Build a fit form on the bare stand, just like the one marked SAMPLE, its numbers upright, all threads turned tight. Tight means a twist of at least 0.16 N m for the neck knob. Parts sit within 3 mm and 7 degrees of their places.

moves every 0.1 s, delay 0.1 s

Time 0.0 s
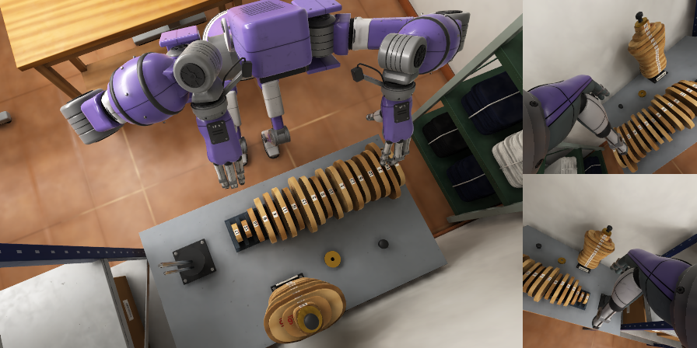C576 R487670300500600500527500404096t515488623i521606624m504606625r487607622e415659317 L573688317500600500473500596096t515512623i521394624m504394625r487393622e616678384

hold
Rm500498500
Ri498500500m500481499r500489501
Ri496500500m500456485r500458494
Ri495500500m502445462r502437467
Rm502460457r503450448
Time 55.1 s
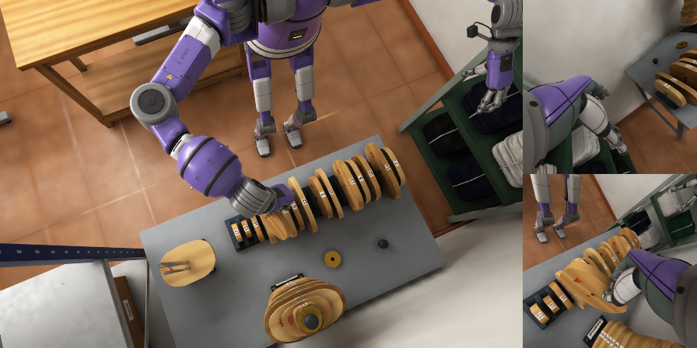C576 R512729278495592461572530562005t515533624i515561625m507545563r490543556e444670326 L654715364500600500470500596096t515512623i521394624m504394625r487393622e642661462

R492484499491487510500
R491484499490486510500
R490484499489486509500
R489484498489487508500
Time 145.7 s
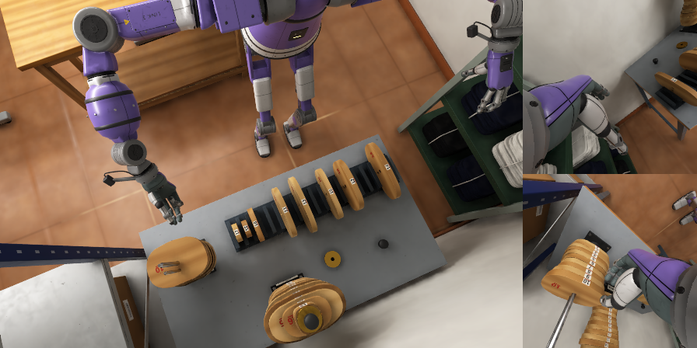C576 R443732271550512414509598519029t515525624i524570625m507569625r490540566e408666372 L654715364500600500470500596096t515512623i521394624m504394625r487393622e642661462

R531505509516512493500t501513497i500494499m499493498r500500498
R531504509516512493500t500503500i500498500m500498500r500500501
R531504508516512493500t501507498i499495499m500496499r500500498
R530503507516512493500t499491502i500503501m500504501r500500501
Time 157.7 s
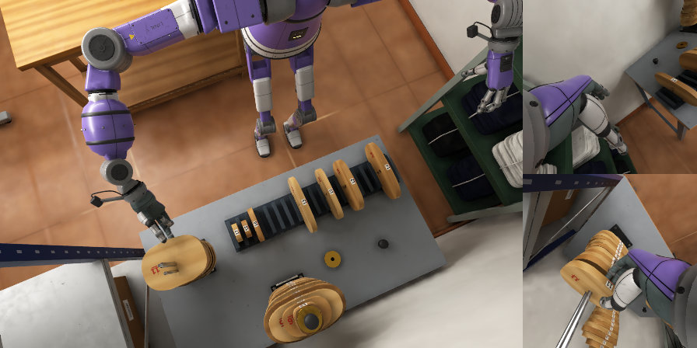C576 R438727257562500421500600500036t515522624i524572626m506572626r490541566e411673364 L654715364500600500470500596096t515512623i521394624m504394625r487393622e642661462

R495502513501501500500m500500499
R495498520502502499500
R501497526505503498500t500503501m500495500e493486521
R518503529509507497500t500504500
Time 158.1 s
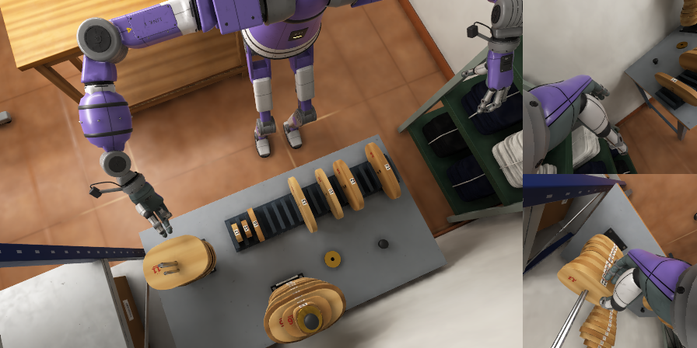C576 R436728264560501420501600502036t515522624i524572626m506572625r490541566e409669368 L654715364500600500470500596096t515512623i521394624m504394625r487393622e642661462

R536507527513509495500t500504500m500496500
R543507521513510494500t500506499i500495499m500498499
R543508515513509494500t500500499i500499500m500499500e502491494
R542508512513509494500t500501500i500499500e503496489
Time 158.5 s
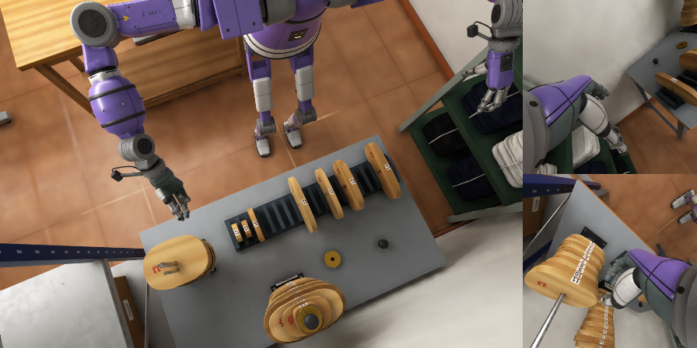C576 R449731274550512414508598518027t515527624i524570625m506568625r490541566e408663373 L655715364500600500470500596096t515512623i521394624m504394625r487393622e642662462

R541507511512509495500t501509498i499496499m500495499r500500499e504499486
R542508513513510495500t502519495i499491498m500491497r500500497e503507488
R545506513514511494500t500498500i500498500m500501500r500500501
R547504512515512493500t499491502
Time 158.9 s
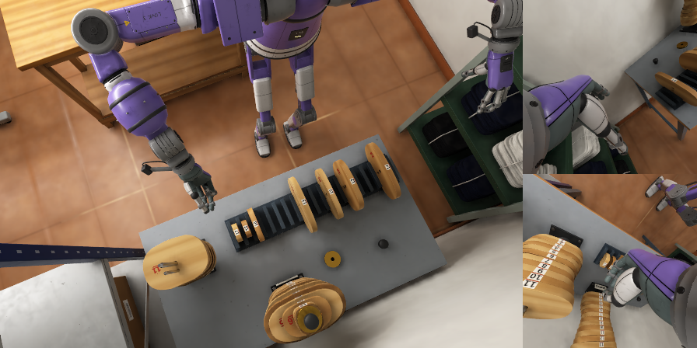C576 R466734280540524412519592534009t516539621i523564624m506561623r490541564e409663369 L655715364500600500470500596096t515512623i521394624m504394625r487393622e642661462

R548503512515512493500
R548504512515512494500
R547502511515512494500
R547502511516512494500
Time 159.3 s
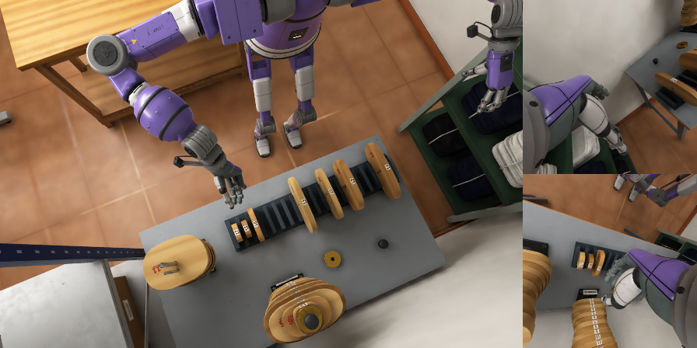C576 R485736285528540413533581548025t515527624i524567625m506567625r490541566e412677362 L654715364500600500470500596096t515512623i521394624m504394625r487393622e642661462

R548502511516512493500
R547502511515511493500
R547502511515511494500
R546503511516512494500e537528473
